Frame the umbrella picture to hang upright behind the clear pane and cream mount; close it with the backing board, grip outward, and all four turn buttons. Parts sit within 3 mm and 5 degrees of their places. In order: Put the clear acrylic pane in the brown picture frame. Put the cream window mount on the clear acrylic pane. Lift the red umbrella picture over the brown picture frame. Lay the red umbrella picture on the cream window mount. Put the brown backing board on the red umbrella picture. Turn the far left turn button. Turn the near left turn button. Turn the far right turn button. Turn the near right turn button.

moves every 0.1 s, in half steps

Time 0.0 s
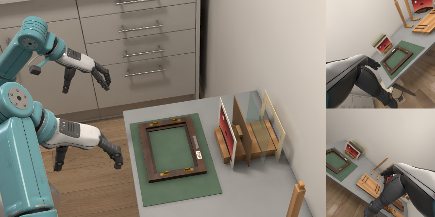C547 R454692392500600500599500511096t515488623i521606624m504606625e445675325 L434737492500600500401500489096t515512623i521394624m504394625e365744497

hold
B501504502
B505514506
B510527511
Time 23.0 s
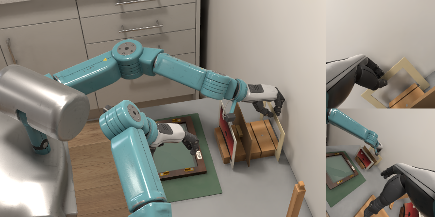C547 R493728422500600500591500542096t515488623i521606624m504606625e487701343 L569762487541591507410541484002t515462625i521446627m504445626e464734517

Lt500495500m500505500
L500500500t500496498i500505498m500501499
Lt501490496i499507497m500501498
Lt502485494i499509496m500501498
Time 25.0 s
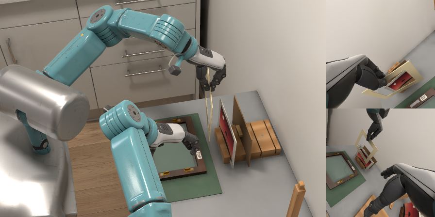C547 R493728422500600500591500542096t515488623i521606624m504606625e487701343 L520731482500600500401500483000t514462625i521452625m505448625e450710527

L440568499492500539500i500504499
L446576500492500539500
L449578499494500540500e503526511
L449578499494500540500
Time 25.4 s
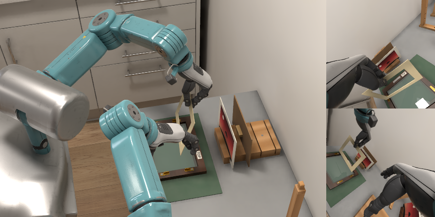C547 R493728422500600500591500542096t515488623i521606624m504606625e487701343 L507747482472596495406472484000t515462625i522451625m505448625e450716531

L451576499494500538500
L459562499494500530500t503484494i499505498m500505497
L471544499496500522500
L482524499499500512500
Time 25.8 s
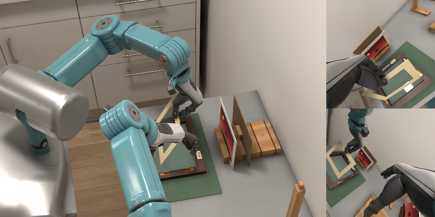C547 R493728422500600500591500542096t515488623i521606624m504606625e487701343 L498758482454588492413453485000t515462625i521451625m505449624e450722533

L492514500498500506500
hold
L500500500499500502500
hold
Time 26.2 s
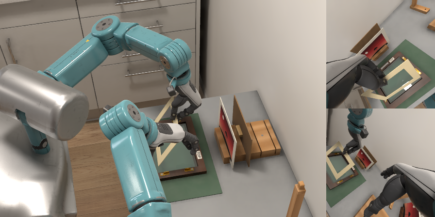C547 R493728422500600500591500542096t515488623i521606624m504606625e487701343 L498759482452587491414451485000t515462625i521451625m505449624e450723533

hold
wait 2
L502512499505496505500
L503522497509492513500
L503524495510492517500
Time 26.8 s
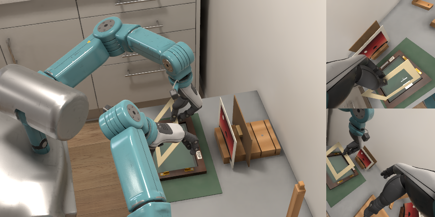C547 R493728422500600500591500542096t515488623i521606624m504606625e487701343 L498761481449585493417448481000t515462625i521451625m505449624e452724531

L503522495509492515500e516490477
L501524498506494510500e508486486
L500522500502498507500e502490494
L501514496t504483495i499504499e501498498
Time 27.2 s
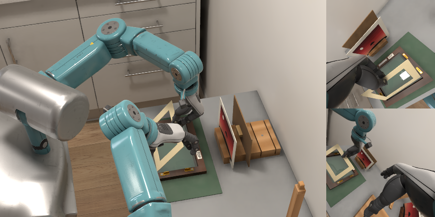C547 R493728422500600500591500542096t515488623i521606624m504606625e487701343 L498766481442581494422442476000t515462625i521451625m505449624e454722528

L502506494
L502502494498500499500
L501502498496500499500t503484494i499507497
L499504504494500498500
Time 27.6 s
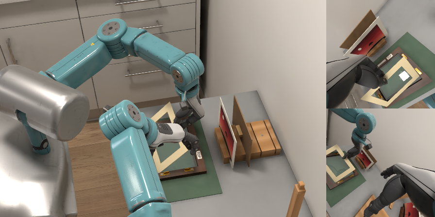C547 R493728422500600500591500542096t515488623i521606624m504606625e487701343 L498767480441581493422442476000t516460625i521448626m505448624e455722528

L498506506494500498500
L500508506
L501506504498500501500
L498504501
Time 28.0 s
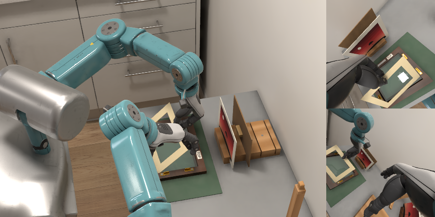C547 R493728422500600500591500542096t515488623i521606624m504606625e487701343 L498768481442581491422441478000t516460625i521447626m505448624e454724530

L494502498499500502500
L494502498501500504500
L495504497
L497504497499500504500
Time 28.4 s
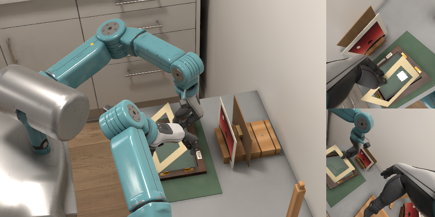C547 R493728422500600500591500542096t515488623i521606624m504606625e487701343 L497768481440579491423440478000t516459624i521447626m504448624e454724529

L499504498499500502500
L498502499
hold
L498500499
L499490498501502498500
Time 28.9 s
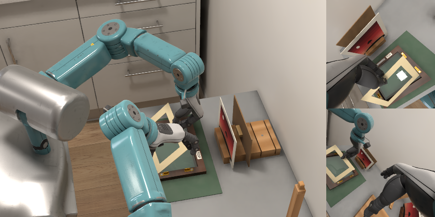C547 R493728422500600500591500542096t515488623i521606624m504606625e487701343 L497768481439579490424439479000t516459624i521447626m504448624e454724529

L499476498500506494500
L499472498499512487500t502486495i500509497
L499476498496516482500
L499490498496516484500
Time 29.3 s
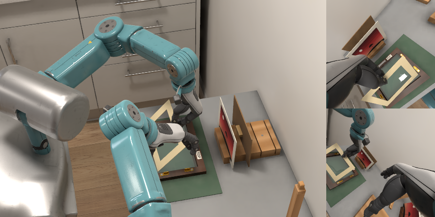C547 R493728422500600500591500542096t515488623i521606624m504606625e487701343 L497764480446584494418445485000t516460625i522447626m504448624e452722531

L498504499497512489500
L500516500499506496500
L500520500
L501514496499500502500
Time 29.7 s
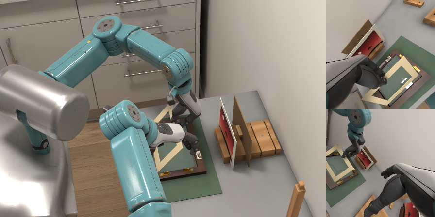C547 R493728422500600500591500542096t515488623i521606624m504606625e487701343 L497766480449586496414449491000t516460625i522448626m504448624e451724533

L502506494
hold
L501502498496500499500
L499504502494500498500
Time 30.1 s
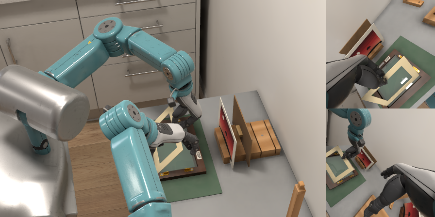C547 R493728422500600500591500542096t515488623i521606624m504606625e487701343 L497767479449586495415449491000t516460625i522448626m504448624e451724533

L498508506494500500500
L498508506
L499506502
L498504499499500502500
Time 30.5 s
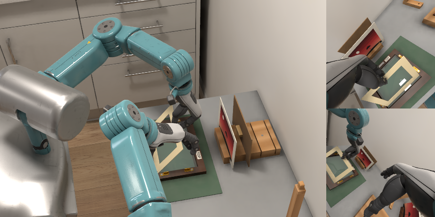C547 R493728422500600500591500542096t515488623i521606624m504606625e487701343 L497768480449586492415448493000t516460625i522448626m504448624e450726534

L496504499
L494504498501500504500
L492504498500500506500
hold
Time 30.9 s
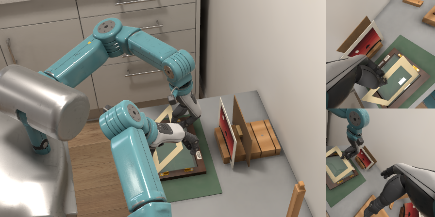C547 R493728422500600500591500542096t515488623i521606624m504606625e487701343 L497768481447584492416446493000t516460625i522448626m504448624e451726534

hold
Lt501486494m500506497
hold
Rt500502501i500498501m500497500 Lt500489496i499506498m500504498
R500502500t500508501i500492501m500492500 L500502500501500498500t500496499i500502499m500501499
Rt500511501i500489501m500488500 Lt501500500i500499500m500499500
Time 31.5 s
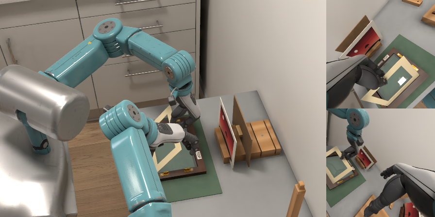C547 R493728422500600500591500542096t515491624i521602625m504603625e487701343 L496769480446584492416446493000t516461625i522448626m504449624e451726534

R500502500t500512500i500487500m500488500 L498500499501500498500t500501500i500498500m500498500
Rt500512500i500489500m500488500 L500500500501498498500t500501500i500498500m500498500
Rt500512500i500489500m500488500 L506500502501496498500t500502500i500497500m500497500
Rt500514500i500488500m500488500 L514500502502492499500t500505500i500493500m500494501
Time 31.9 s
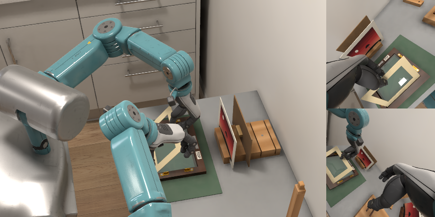C547 R493728422500600500591500542066t515506624i521587626m504587625e487701343 L497769480448585492416447491002t516462625i522445626m504446624e451726534

Rt500513500i500489500m500488500 L520502501505490497500t500509500i499489500m500489501
Rt500511500i500488500m500488500 L520508501504492493500m500491501
Rt500509500i500488500m500488500 L522522504503494490500t499505500
Rt500509500i500487500m500488500 L521536506503498488500i500499499e499510504
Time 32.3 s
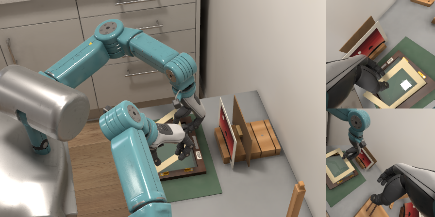C547 R493728422500600500591500542037t515520624i521572626m504572625e487701343 L501771481452587491414451485021t516471625i521435626m504435625e452727533

Rt500509500i500489500m500489500 L520546503503500488500e496512507
Rt500510500i500494500m500495500 L516548502501500488500
Rt500499500 L512544503501500488500
Rt501509497i500492497m500495498 L508536502501500488500
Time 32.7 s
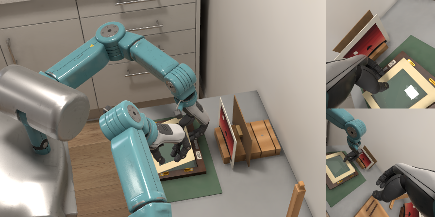C547 R493728422500600500591500542018t515530624i521562626m504563626e487701343 L505781482459591493410459484021t515471625i522435625m504435625e451730534

Rt500501500i500499500m500498500 L502528501502500492500
Rt500507499i500496499m500498499 L502518501501500496500
Rt501516495i499491497m500496498 L506510500
Rt500499501i500502501m500500501 L512504501
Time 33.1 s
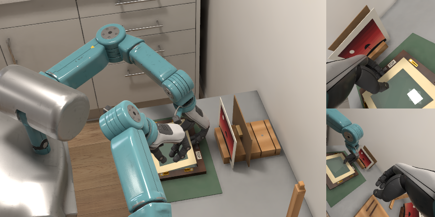C547 R493728422500600500591500542006t516537623i521556624m504560624e487701343 L506785482463593493409462484021t515471625i522435625m504435625e451732535

Rt500501500i500501500m500499500 L514496504
Rt499492503i501507502m500503502 L512492503
hold
hold
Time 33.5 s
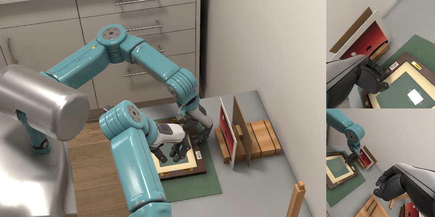C547 R493728422500600500591500542011t515534624i521560625m504561625e487701343 L508784482463593493409462484021t515471625i522435625m504435625e452732534

hold
R507504506 L496482499499510496500t500498499
R515510514502502499500 L492464498498520493500t500494499i499502500m500501500
R523514521504504499500 L488450497496528491500t500498500i500501500m500502500
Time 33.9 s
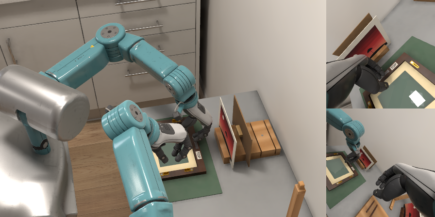C547 R494729424500600501591500542013t515533624i521561625m504561626e487702344 L508781482465594495407465491019t515469624i521436625m504435625e451731535

R529516524504506499500 L486442498495532488500t500498500m500501500
R532518529505506497500 L485440500495536488500t501494498i500504499m500503499
R533520532507506498500 L485444502493536488500t500499500i499500500m500501500e474482518
R537520533507506498500 L484450506493536488500t500496499i500503499m500502499
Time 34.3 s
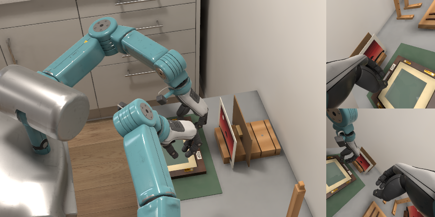C547 R501733430501600504592497538013t515533624i521561625m504561626e490704348 L505769482473596499405473516011t516465623i521438625m504438625e445728539

R537522533507506498500e508506523 L484456512495534488500t500493498i500504499m500502499
R536522535507506498500 L483462516494534490500t500503501i500500501m500500501
R537520533505508497500 L485464519494536490500m500499501
R535520532505508497500 L485464519495536488500
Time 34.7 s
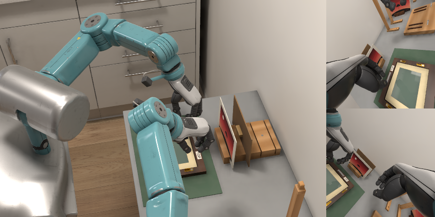C547 R509737437503600508594495533013t515533624i521561625m504561626e492706353 L502760485481598502411482541012t515465624i521439625m504438625e439728544

R535520532507506498500 L484464521495536488500
R537520533507506498500 L483466518495536488500
R537522533507506498500 L485466519494534490500t500501500
R537522533507506496500 L484466521494534490500
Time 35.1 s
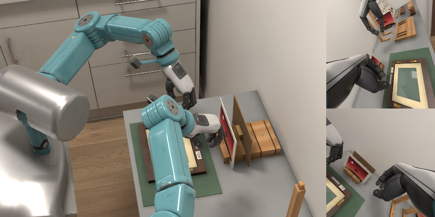C547 R517742444505599512596492528013t515533624i521561625m504561626e495709358 L499752489491600501423492564015t515468624i521438626m504438625e434729547

R537522531507508496500 L484466521495536488500
R535520532507508498500 L484466521495536488500
R535520532505506497500 L484466521495536488500e486498507
R537520533505506497500 L484466521495536488500
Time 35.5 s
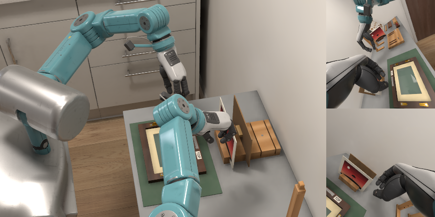C547 R525746451507598516597489523013t515533624i521561625m504561626e496712364 L496745494500600499443501582016t515468624i521438626m504438625e431730549

R535520532507506498500 L483464518495536488500
R535524532507506498500 L484468521494536490500
R537522533507506498500 L486468521494534490500
R533518532507506498500 L484466521495534488500
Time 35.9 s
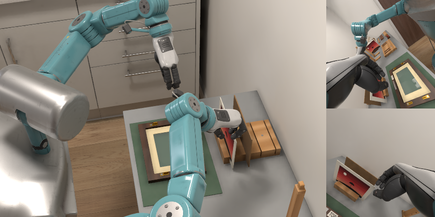C547 R533751458509597520598487518013t515533624i521561625m504561626e498716371 L492738498507600493466509594016t515468624i521438626m504438625e430730550

R528514526505506497500 L485466519495536488500
R518512517 L485468519494534490500
R510508509502502499500 L487472517496530491500
R507504506502502499500 L490474516498526491500
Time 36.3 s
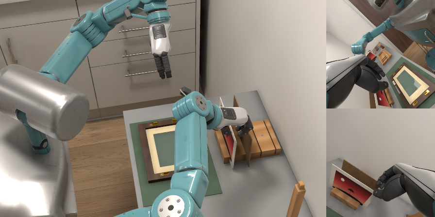C547 R537753462511597522598486515013t515533624i521561625m504561626e498718375 L489731502513598487491514599016t515468624i521438626m504438625e432730549

R507502504 L491478512498522493500
hold
L498498501500504500500
L500500500
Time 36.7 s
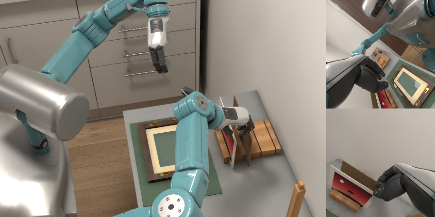C547 R538754463511597523598485514013t515533624i521561625m504561626e498718376 L488728503515598484502516599016t515468624i521438626m504438625e433729548

L500500500500500500500
hold
hold
R500514500
R500528500
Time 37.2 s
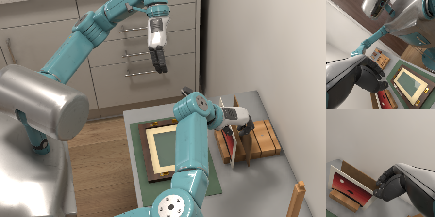C547 R538755463512597523598485514013t515533624i521561625m504561626e498718375 L488728503515598484502516599016t515468624i521438626m504438625e433729548

R500532500
R500528500t500504500i500498500m500496500
R500524500t500506500i500495500m500494500
R500522500t500506500
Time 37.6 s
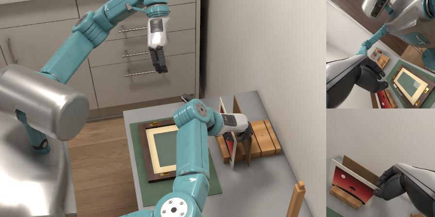C547 R538761463512597523598485514008t515536625i521559625m504558626e499721375 L488728503515598484502516599016t515468624i521438626m504438625e433729548

R500514500t500505500i500495500m500494499
Rt500505500i500495500m500494500
Rt500504500i500495500m500495500
Rt500504498i499499499m500499499
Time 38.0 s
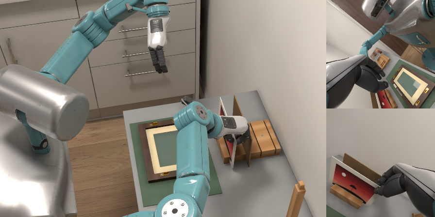C547 R538762463512597523598485514000t515539625i522554626m504553627e499722375 L488728503515598484502516599016t515468624i521438626m504438625e433729548

Rt501508497i499497498m500499498
Rt501512495i499495497m500498497
R500496500m500497498
R500476500m500496498
